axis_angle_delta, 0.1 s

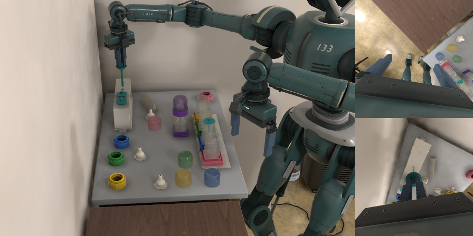R 420 -644 214, 0 0 -100, -100 -5 0, 11. L 486 144 291, 0 0 -100, 0 -100 0, 110. Base. Camera 1238 856 962, -51 -70 -51, -81 59 0

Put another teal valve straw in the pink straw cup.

right position: -0.3 2.8 3.9; rotation: 0.04 1.00 -0.09 0.2; gripper: 0.9
base: 0.0 0.0 0.0
